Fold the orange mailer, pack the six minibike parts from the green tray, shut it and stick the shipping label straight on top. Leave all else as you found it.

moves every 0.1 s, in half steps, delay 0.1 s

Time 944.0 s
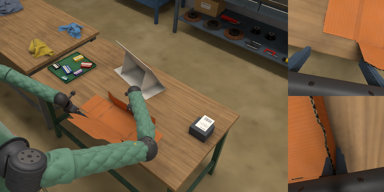C545 R486861567500600499562501579003e501779444 L392860573530591529577495436110e261762580

L551458533473500518500
L562456518471500520500
L573460491475500521500
L582466466483500522500
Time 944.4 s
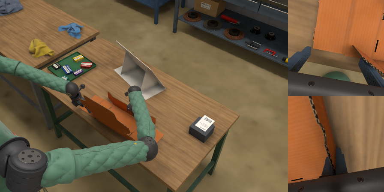C545 R487861567500600499560501580003e501778444 L402853579519597512577493437109e274757585

L577488440490498520500e624510510
R494508497 L562506429495496520500e616516503
R494508497500504500500 L539518433498498517500
L518518451498500511500
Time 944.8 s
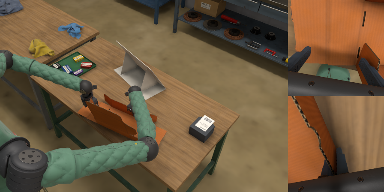C545 R487860567500600500560500580005e502778444 L418851569506600502578497438109e295758587

L505506480495498506500
L500492508492498506500
L502476542482498508500
L506462568475498510500
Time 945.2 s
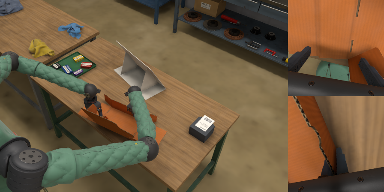C545 R487861567500600500560500580005e502778444 L420853564501600499579499438110e300760587

L507452585468498511500
L508450589466498510500e536488503
L516458593475498507500e543490501
R498504496 L526466594487498502500e550494499
